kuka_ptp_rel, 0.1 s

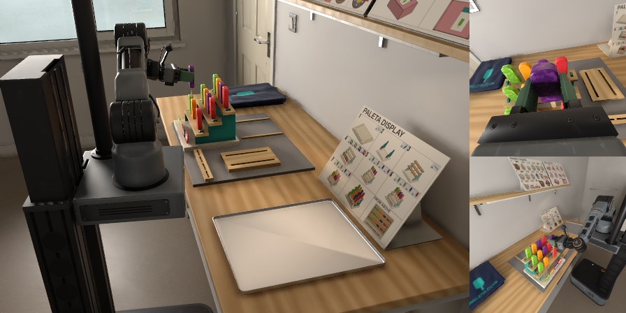R joints -93 53 73 -82 79 -57, 216 586 295, 97 12 -21, 13 -99 4, 39. Torso joints 579. Base. Camera 208 -1085 775, 10 89 -45, 99 -12 -1

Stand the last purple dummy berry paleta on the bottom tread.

PTP_REL {A1 -0.04, A2 2.11, A3 -1.57, A4 -0.96, A5 0.00, A6 0.86}
GRIP(29.3)
